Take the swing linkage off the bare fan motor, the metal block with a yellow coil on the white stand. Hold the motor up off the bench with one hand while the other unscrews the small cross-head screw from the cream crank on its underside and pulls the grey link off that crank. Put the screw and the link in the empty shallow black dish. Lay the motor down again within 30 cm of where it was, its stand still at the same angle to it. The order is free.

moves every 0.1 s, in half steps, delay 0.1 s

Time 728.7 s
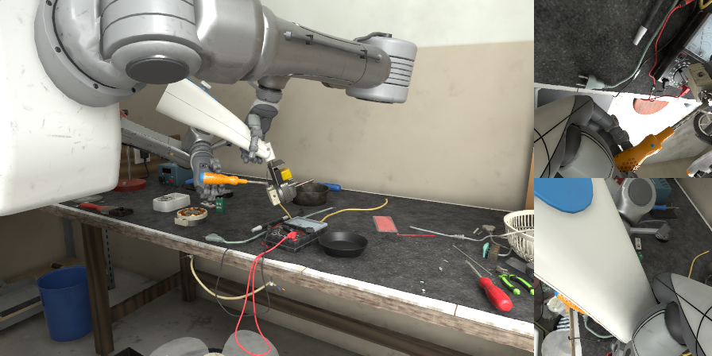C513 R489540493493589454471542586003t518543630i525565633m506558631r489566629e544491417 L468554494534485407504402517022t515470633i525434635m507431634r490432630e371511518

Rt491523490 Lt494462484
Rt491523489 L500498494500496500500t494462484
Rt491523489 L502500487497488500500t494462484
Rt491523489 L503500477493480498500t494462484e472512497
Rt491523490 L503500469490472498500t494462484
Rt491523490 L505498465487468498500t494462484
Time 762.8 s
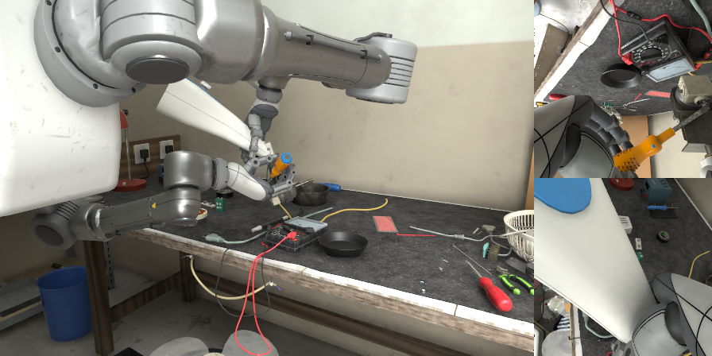C513 R489540493492589454470542586003t518543630i525565633m506559631r489566629e544491417 L506542474568462563438425522021t515470633i525434635m507431634r490432631e381570465

Rt491523490 L497498500t493462484
Rt491523489 Lt493462484
Rt491523489 Lt493462484
Rt491523490 Lt493462484
Rt491523490 Lt493462484
Rt491523490 L496498499t493462484
Rt491523490 L492498497503504500500t493462484
Rt491523489 L485500496504512501500t493462484
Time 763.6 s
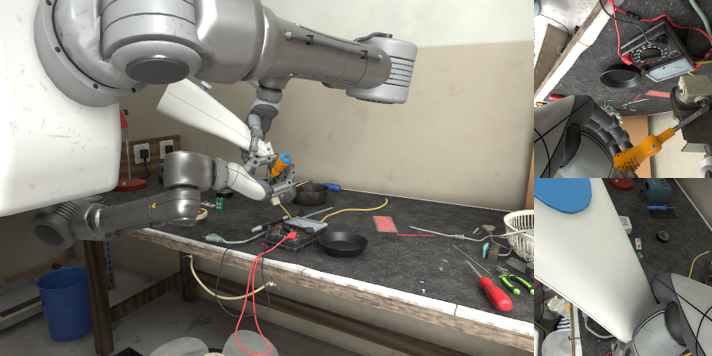C513 R489540493492589454470542586003t518543630i525566633m506559631r489566629e544491417 L506542474568462562438425522021t515470633i525434635m507431634r490432631e381570465

Rt491523489 L480498494506516500500t493462484
Rt491523490 L477496494506516500500t493463484
Rt491523490 L483492494504512501500t493463484
Rt491523490 L487490496504508501500t493463484
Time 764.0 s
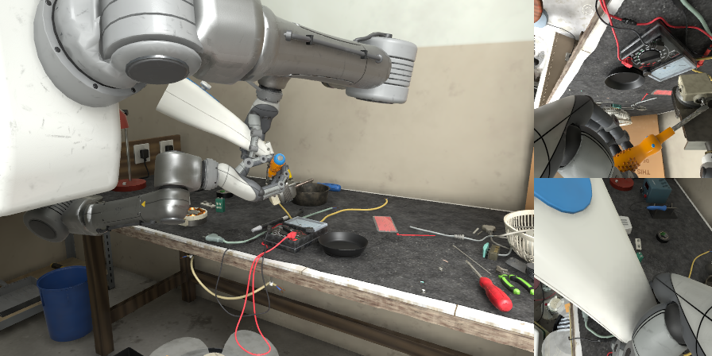C513 R489540493492589454470542586003t518543630i525566633m506559631r489566629e544491417 L503542473574460554441423525021t515470633i525434635m507431634r489432631e375568471

Rt491523489 L483490494506512500500t493463484
Rt491523489 L470496493508522500500t493463484
Rt491523490 L463502494511532503500t493463484
Rt491523490 L459508498514536503500t493463484
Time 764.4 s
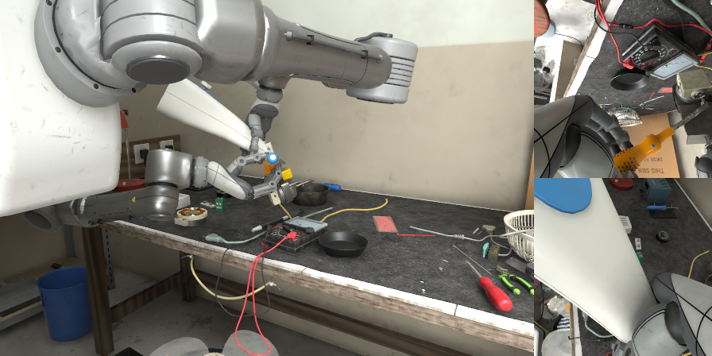C513 R489540493492589454471542586003t518543630i525566633m506559631r489566629e544491417 L499541472580459543445422528021t515470633i525434635m507431634r489432631e369564478

Rt491523490 L460510502514538503500t493463484
Rt491523489 L460512502514538503500t493463484
Rt491523489 L460510505514540503500t493463484
Rt491523490 L462510509514540503500t493463484
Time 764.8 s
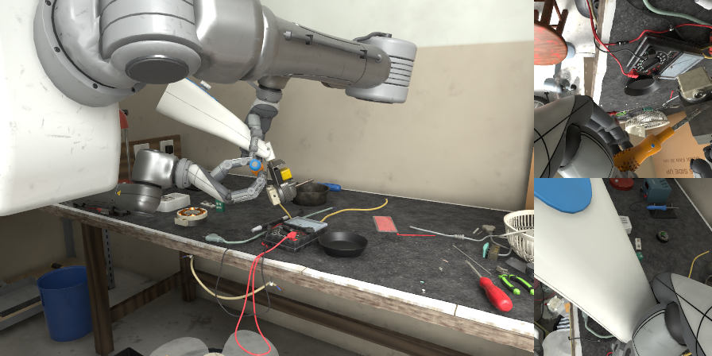C513 R489540493493589454471542586003t518543630i525566633m506559631r489566629e544491417 L492544471589458516455417534021t515470633i525434635m507431634r489432631e356553491

Rt491523490 L463510514514540503500t493463484
Rt491523490 L464510515514538503500t493463484
Rt491523489 L466508517514538503500t493463484
Rt491523489 L467508518514538503500t493463484
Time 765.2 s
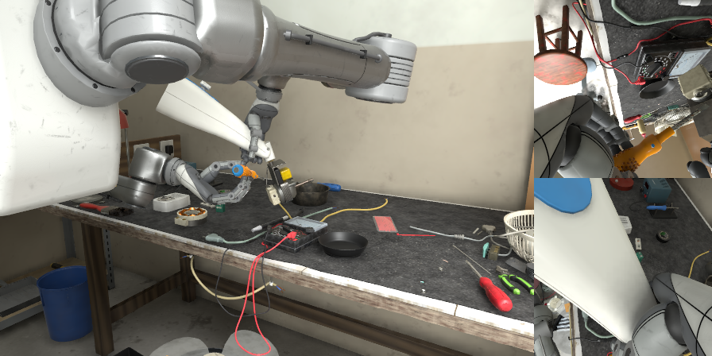C513 R489540493493589454471542586003t518543630i525566633m506559631r489566629e544491417 L484546473591460488466413537021t515470633i525434635m507431634r489432631e346538502

Rt491523490 L467508521514540503500t493463484
Rt491523490 L470508524516540502500t493463484
Rt491523490 L471506528516538502500t493463484e515434536
Rt491523489 L473504529514538503500t493463484e524436533
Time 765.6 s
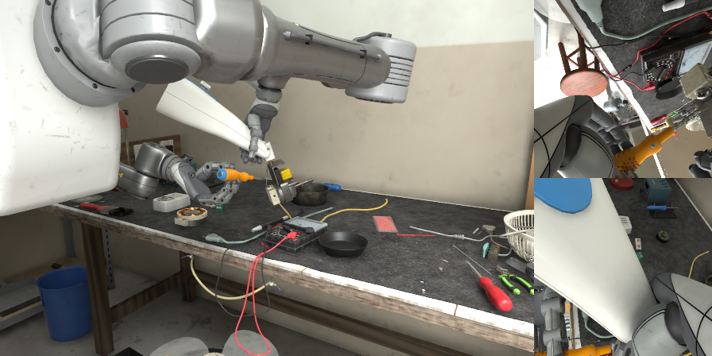C513 R489540493493589454471542586003t518543630i525566633m506559631r489566629e544491417 L478548476584463460478409536021t515470633i525434635m507431634r489432631e344524509

Rt491523489 L476502529515538504500t493463484
Rt491523490 L478504529515540504500t493463484
Rt491523490 L483504531514540503500t493463484
Rt491523490 L485502534514538503500t493463484
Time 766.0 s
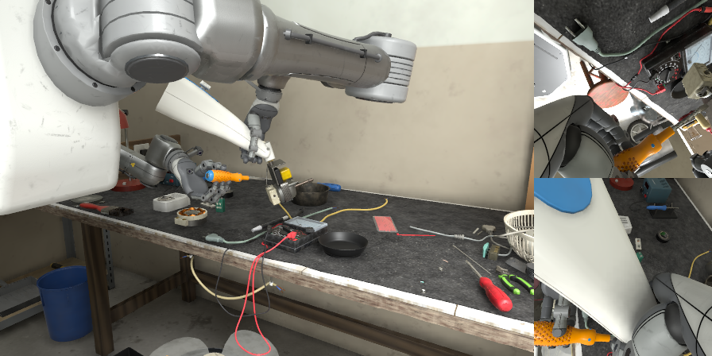C513 R489540493493589454471542586003t518543630i525566633m506559631r489566629e544491417 L473550481573470439488406532021t515470633i525434635m507431634r489432631e349512515

Rt491523489 L488502534514538503500t493463484
Rt491523489 L490500535514538503500t493463484
Rt491523490 L492500532514538503500t493463484
Rt491523490 L497500531514536503500t493463484
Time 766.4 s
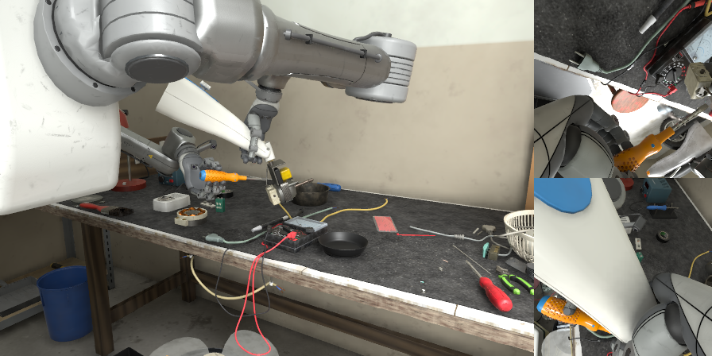C513 R489540493493589454471542586003t518543630i525566633m506559631r489566629e544491417 L469551489552478418498403525021t515470633i525434635m507431634r489432631e359506519

Rt491523490 L498498518510526502500t493463484
Rt491523489 Lt493463484
Rt491523489 L499498499503502500500t493463484
Rt491523490 Lt493463484
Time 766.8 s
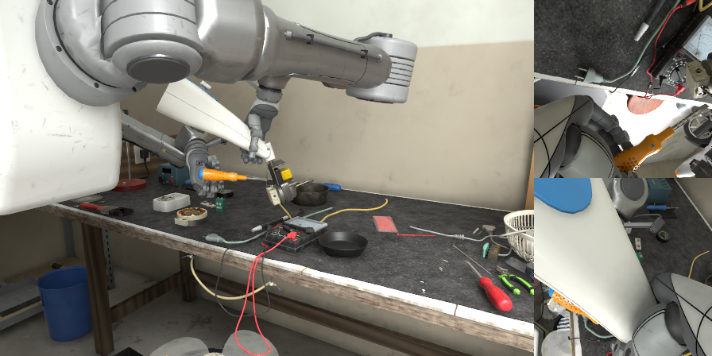C513 R489540493493589454471542586003t518543630i525566633m506559631r489566629e544491417 L468551492540483410502402519021t515470633i525434635m507431634r489432631e367503520

Rt491523490 Lt493463484
Rt491523490 Lt493463484
Rt491523489 Lt493463484
Rt491523489 L501498496t493463484
Rt491523490 Lt493463484
Rt491523490 Lt493463484
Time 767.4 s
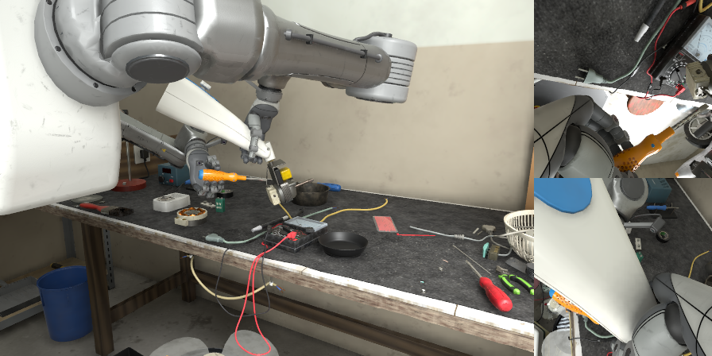C513 R489540493493589454471542586003t518543630i525566633m506559631r489566629e544491417 L468551492540484410502402519021t515470633i525434635m507431634r489432631e368503520

Rt491523490 Lt493463484m500511496
Rt491523489 Lt493463484
Rt491523489 L496496496t493463484
Rt491523489 L487494493t493463484m499510496
R500492497t491523490 L479494493503502503500t493463484
R501492496t491523490 L475498494507504507500t493463484
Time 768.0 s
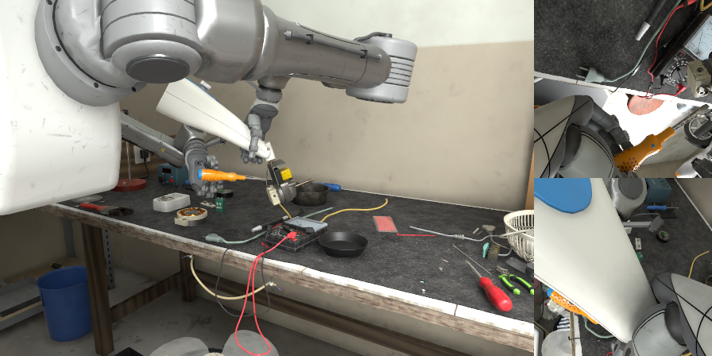C513 R489540493493589454471542586003t518543630i525566633m506559631r489566629e544491417 L467551492540484410503402519021t515470633i525434635m507431634r489432631e367503520

R507492496t491523490 L480504500511506511500t493463484e508472506
R523492492t491523489 L491512506515508519500t493463484
R540492486t491523489 L503516511521510524500t493463484
R560490478t491523490r500492497 L503518514525512526500t493463484
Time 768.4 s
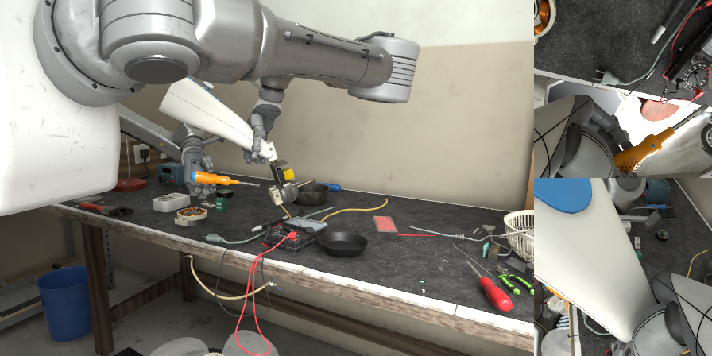C513 R492540492493589454471542586003t518543630i525566633m506559631r489566629e545491416 L463554493537496407513401510021t515470633i525434635m507431634r489432631e367498521

R570486474503502497500t491523490 L498518516528510526500t493463484
R574478470503506497500t491523490 L490518515529508527500t493463484
R573470468501510496500t491523489r500493498 L486516514531508526500t493463484
R570458466501514496500t491523489e526472452 L486516517532506524500t493463484
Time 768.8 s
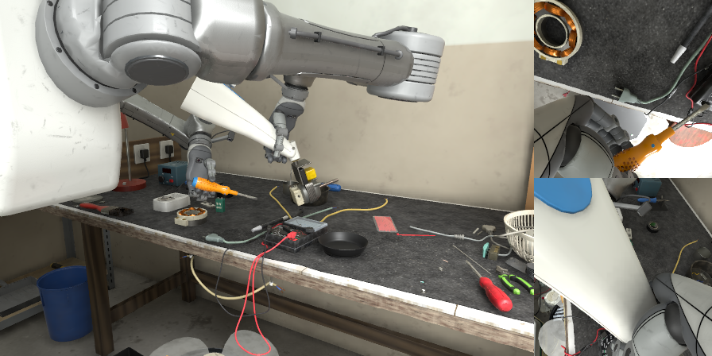C513 R506538487491589455473542587003t518543630i525566633m506559631r490565629e551490408 L462559496530520407532406490021t515470633i525434635m507431634r489432631e375490522

R564450466503518497500t491523489e525470451 L487516518532504522500t493463484
R556450468503524497500t491523490e522468454 L488516520534504520500t493463484r500507497
R546458475501530496500t491523490 L490514521535504519500t493463484
R533464482501534496500t491523490 L494514523537502517500t493463484
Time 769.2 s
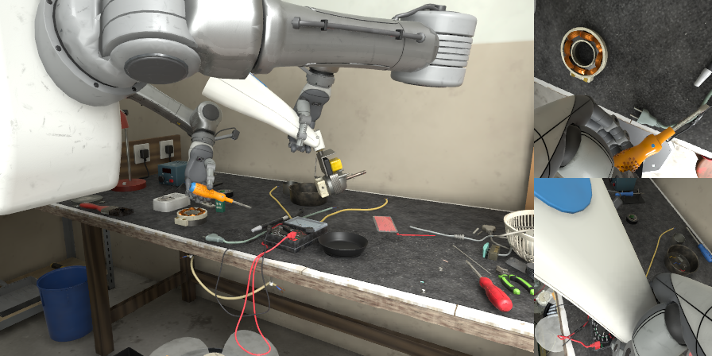C513 R519531481485589457486541590003t518543630i525566633m506559631r490566629e556485397 L460564501522545413545416468021t515470633i525434635m507431634r489432630e381481522

R524468488503536494500t491523489 L495514524537500515500t493463484r500506498e544458491
R521472488503538494500t491523489 L497516523538500513500t493463484e545464489
R519474488502538493500t491523489 L500512523539498512500t493463484e544466488
R520474486500538494500t491523490 L504512524539498509500t493463484e545470486
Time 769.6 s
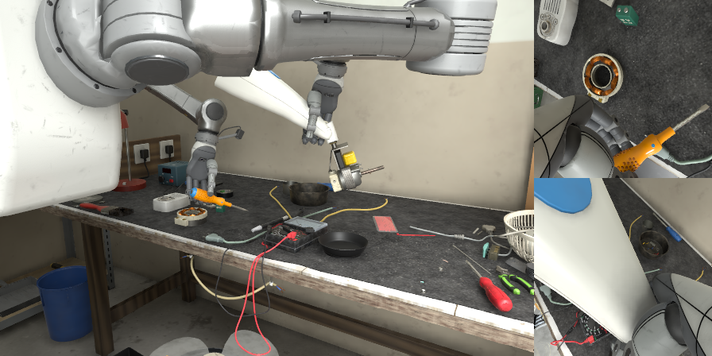C513 R524526478475589462510541591003t518543630i525566633m506559631r490566629e559481389 L459569507516567428553432449021t515470633i525434635m507431634r490432630e389472520

R519472488501538496500t491523490 L505512526538498508500t493463484
R520472489503538494500t491523490 L508510526540498506500t493463484
R517474489502536493500t491523489 L511508526540498503500t493463484
R517476489500534494500t491523489 L515506524540498501500t493463484
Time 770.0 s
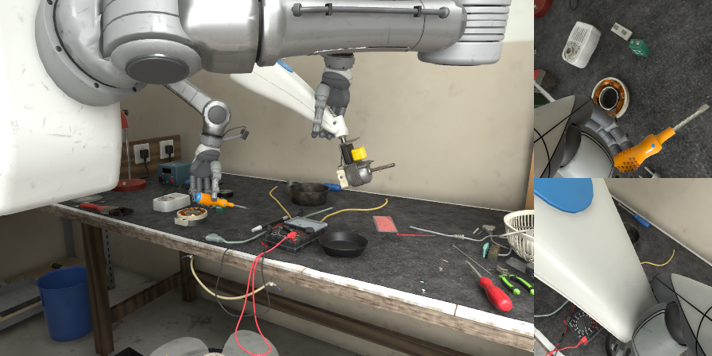C513 R528522477467590471535540585003t518543630i525566633m506559631r490566629e560478384 L461572513513585449557451434021t515470633i525434635m507431634r490432631e397466517

R513478490500528494500t491523489 L514508526540496498500t493463484
R507482493500520494500t491523490 L518506524540496498500t493463484
R503486494500512494500t491523490 L519502523538498496500t493463484
R500490497t491523490 L518500521535498493500t493463484
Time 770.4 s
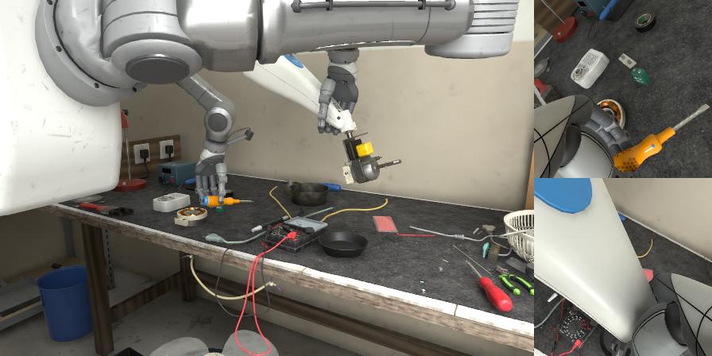C513 R531520475463590477550540577003t518543630i525566633m506559631r490566629e561476380 L465575520515595474558470424021t515470633i525434635m507431634r490432631e407461513

Rt491523489 L515500519530498493500t493463484e537500481
Rt491523489 L510500513523498495500t493463484e526510489
Rt491523489 L504500507514500497500t493463484e511516497
R497490500497500497500t491523490 L500498503507500499500t493463484
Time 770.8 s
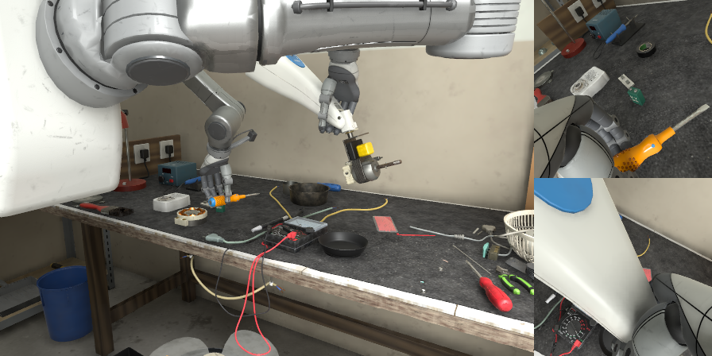C513 R531520475463590478551540576003t518543630i525566633m506559631r490566629e561476380 L468575524519598493558483420021t515470633i525434635m507431634r490432631e414459509

Rt491523490 Lt493463484
R497490500499500496500t491523490 Lt493463484
Rt491523489 Lt493463484
Rt491523489 L497496497t493463484
Rt491523489 Lt493463484
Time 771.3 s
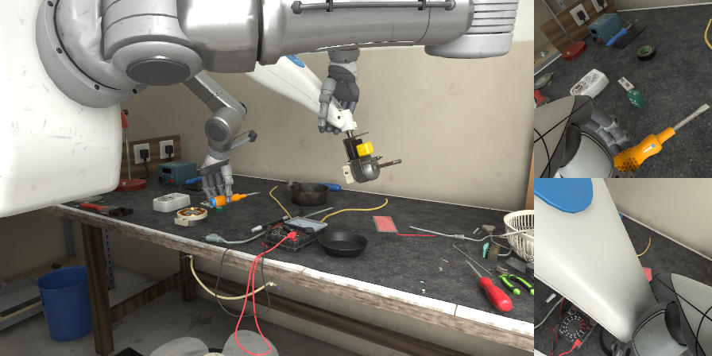C513 R531519475463590477551540576003t518543630i525566633m506559631r490566629e561476381 L469575525519598495558484420021t515470633i525434635m507431634r490432631e414460509

R494492500t491523490m500498499 L496496499t493463484
Rt491523490 L493496498t493463484
Rt491523490 Lt493463484
Rt491523489 Lt493463484
Rt491523489 Lt493463484
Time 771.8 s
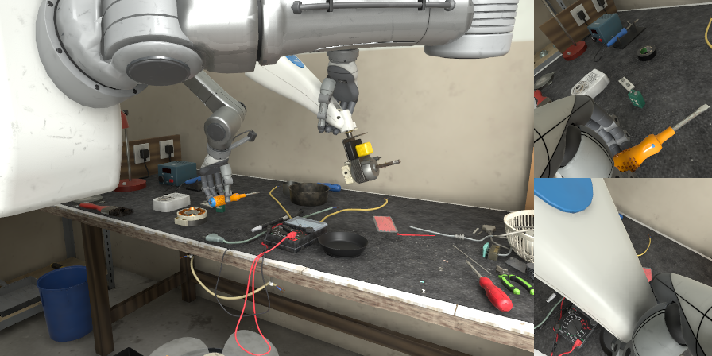C513 R531520475463590477551540576003t518543630i525566633m506559631r490566629e561476381 L468575525519598495558484420021t515470633i525434635m507431634r490432631e414459509

Rt491523489 L497498500t493463484
Rt491523489 L497504500t493463484
Rt491523490 L496514499t493463484
Rt491523490 L497528497t493463484
Rt491523489 L497542497t493463484
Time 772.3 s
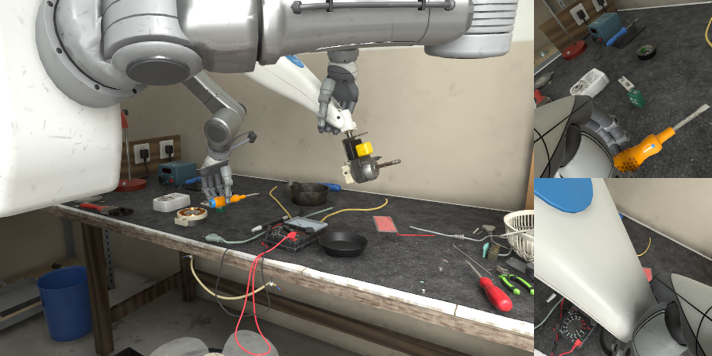C513 R531520475463590477551540576003t518543630i525566633m506559631r490566629e561476381 L468576525519598495558484420021t515470633i525434635m507431634r490432631e414460509

Rt491523489 L499546499t493463484
Rt491523489r500492497 L497542500t493463484
Rt491523489 L496534499t493463484
Rt491523489 L496524499t493463484
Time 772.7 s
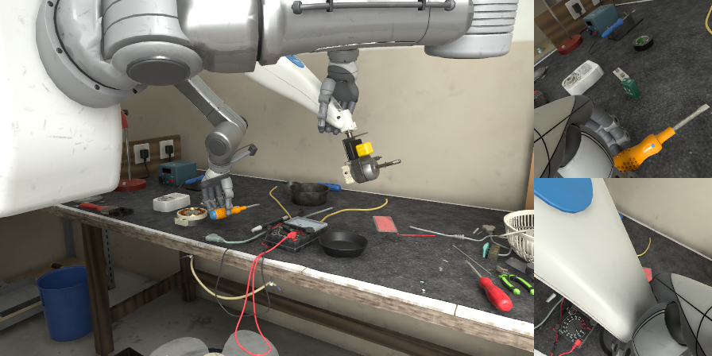C513 R531520475463590477551540576003t518543630i525566633m506559631r490566629e561476381 L468586525519598494558484420021t515470633i525434635m507431634r490432631e417468509

Rt491523490 L496514499t493463484
Rt491522490 L497508500t493463484
Rt491523489 Lt493463484
Rt491523489 Lt493463484
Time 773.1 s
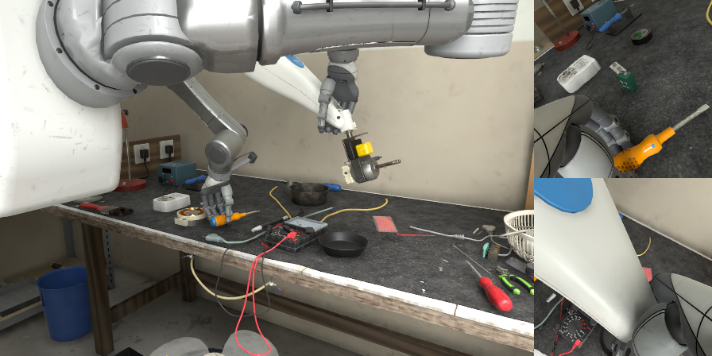C513 R531520475463590477551540576003t518543630i525566633m506559631r490565629e561476381 L468590525519598495558484420021t515470633i525434635m507431634r490432631e418471509

Rt491523489 Lt493463484
Rt491523489 Lt493463484
Rt491523489 L496498499t498467488i498514494
Rt491523489 Lt496484496i499507498m500504499r500503499
Rt491523489 Lt500500499i500499500m500500501r500499500
Rt491523489 Lt500500499m500499500
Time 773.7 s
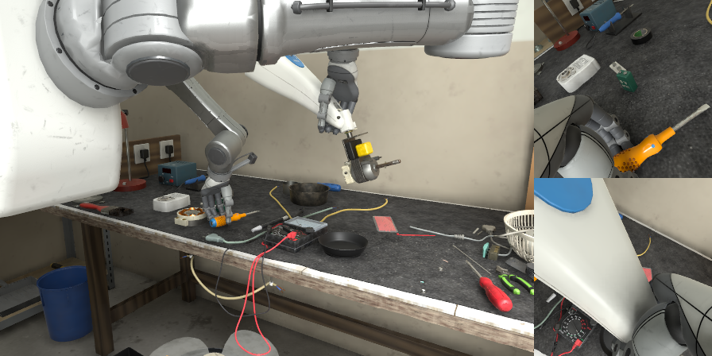C513 R531520475463590477551540576003t518543630i525566633m506559631r490565629e561476381 L468590525519598495558484420022t515471634i525434635m507431634r490432630e418471509

Rt491523489 Li500499500r500499500
Rt491522490 Lt500499500i500499500m500499499r500499500
Rt491522490 Lt500501500i500498500m500498500r500498500
Rt491523489 Lt499504500i500493500m500494500r500494500
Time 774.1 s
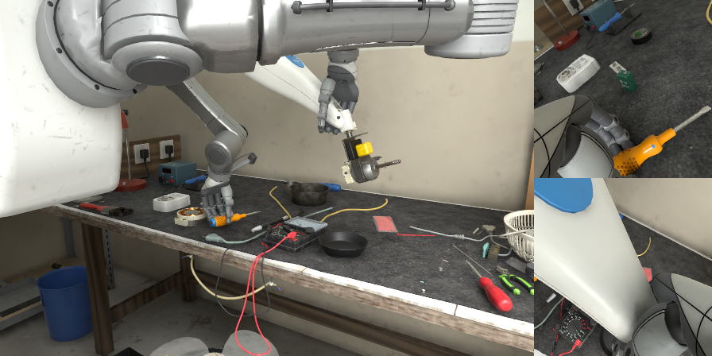C513 R531520475463590477551540576003t518543630i525566633m506559631r490565629e561476381 L468590525519598495558484420026t515473633i526432635m507430635r490430631e418471509

Rt491523489 Lt499505500i500491500m500492500r500493500
Rt491523489 Lt499503500m499494500r499494500
Rt491523490 Lt500501501m499498501
Rt491523490 Lt500499501
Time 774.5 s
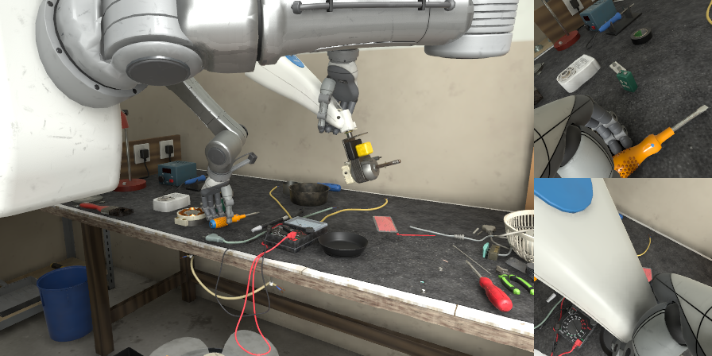C513 R531520475463590477551540576003t518543630i525566633m506559631r490565629e561476381 L468590525519598495558484420038t514477633i526423635m507422635r489423631e418471509

Rt491523489 Li499500500
Rt491523489
Rt491523489
Rt491523490
Rt491522490 L497490497
Rt491523489 L497478497
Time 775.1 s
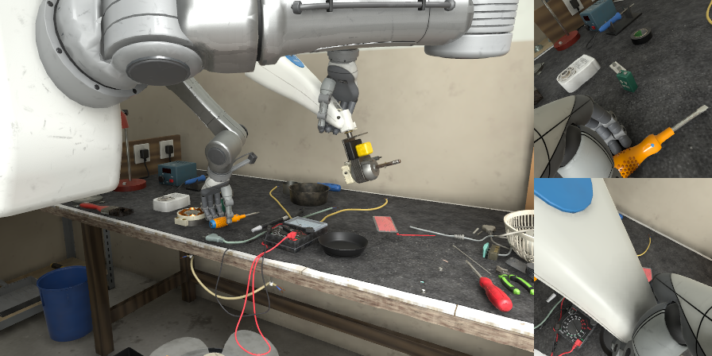C513 R531520475463590477551540576003t518543630i525566633m506559631r490565629e561476381 L468590525519598495558484420038t514476634i525422635m506422636r489422631e418471509

Rt491523489 L494456500
Rt491523489 L490436501
Rt491523490 L482420501
Rt491522490 L473410501
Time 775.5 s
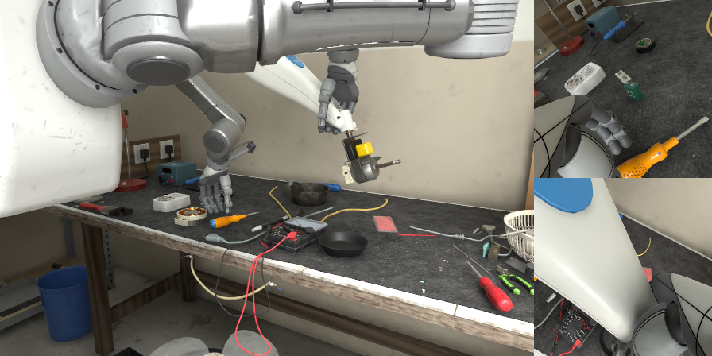C513 R531520475463590477551540576003t518543630i525566633m506559631r490565629e561476381 L467581525519598495558484420038t514476634i525422635m506422636r489422631e415465509

Rt491523489 L473418501
Rt491523489 L476438501e476454498
Rt491523490 L486464500e492476497
Rt491522490 Le497494500
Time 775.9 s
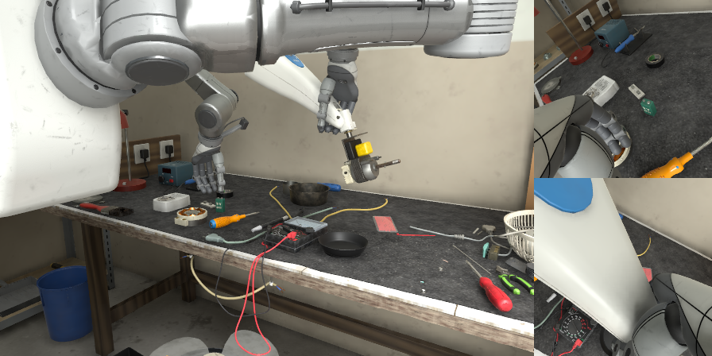C513 R531519475463590477551540576003t518543630i525566633m506559631r490565629e561476381 L463566525519598495558484420038t514476634i525422635m506422636r489422631e408452510

Rt491523490
Rt491523489
Rt491523489
R496490499t491523489
Rt491523490 Li500499501
